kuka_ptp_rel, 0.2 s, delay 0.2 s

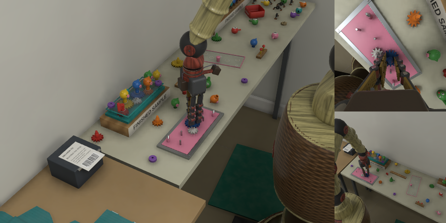R joints 1 8 40 106 2 25 -43, 490 14 44, -1 -1 -100, 65 -76 0, 21. Torso joints 208. Base. Camera 247 1080 931, 23 -75 -62, -96 -28 -2

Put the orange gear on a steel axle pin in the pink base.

PTP_REL {A1 -0.40, A2 1.08, A3 -1.97, A4 -2.63, A5 -0.29, A6 3.74, A7 0.75}
GRIP(25.9)
